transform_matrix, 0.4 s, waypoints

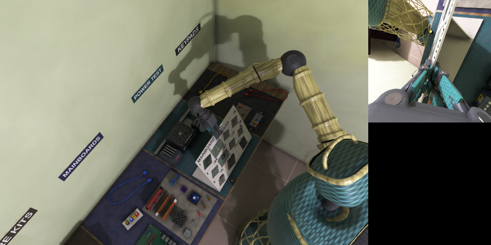R 640 -25 251, -48 -15 -87, 83 26 -50, 3. Base. Camera 122 444 1513, 47 -26 -85, -63 -77 -11
matrix: -0.299 0.826 -0.478 0.640 0.954 0.259 -0.149 -0.025 0.000 -0.501 -0.865 0.251; gripper: 0.003
base: 0.000 0.000 0.000

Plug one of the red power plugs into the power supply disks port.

matrix: -0.299 0.822 -0.484 0.632 0.954 0.258 -0.152 -0.027 0.001 -0.508 -0.862 0.250; gripper: 0.000
